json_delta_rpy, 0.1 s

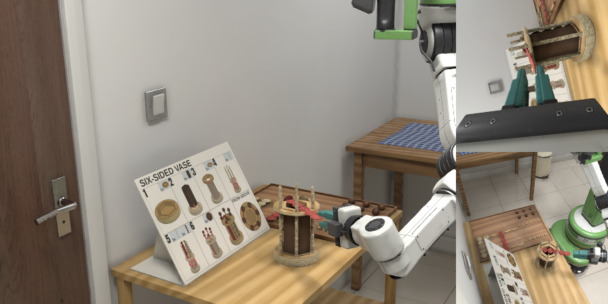R 521 402 168, 78 -60 -16, -13 10 -99, 17. Base. Camera 29 1780 774, 47 -84 -28, -88 -48 -3

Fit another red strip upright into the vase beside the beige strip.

{"arm": {"position": {"x": 2.6, "y": -2.1, "z": -2.2}, "rotation": {"roll": -1.1, "pitch": -1.5, "yaw": 0.0}}}
